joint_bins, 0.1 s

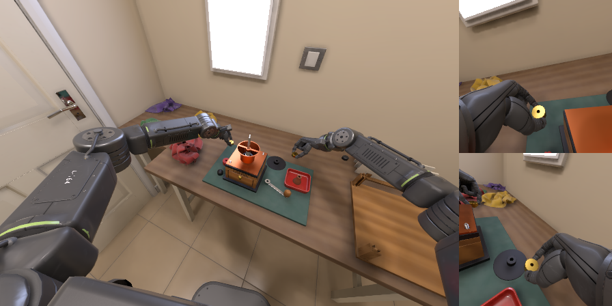R joints 73 41 -80 65 103 -44 3, 655 -189 97, -13 41 -90, 95 31 0, 10, tips 13 24 104, 13 55 105, 6 38 53, -9 35 47, -18 35 43. L joints 82 33 -97 75 66 -37 68, 676 105 102, 3 -43 -90, -100 -8 0, 11, tips 13 -24 104, 12 -56 105, 5 -38 52, -8 -35 47, -18 -35 43. Torso joints 702. Base. Camera 136 14 575, 70 13 -70, 18 -98 0

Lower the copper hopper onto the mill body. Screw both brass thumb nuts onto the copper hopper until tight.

135 127 123 138 127 127 136 0 128 128 128 128 128 128 128 128 128 128 128 128 128 128 128 133 133 130 146 117 114 151 0 128 128 128 128 128 128 128 128 128 128 128 128 128 128 128 128 128 128 128
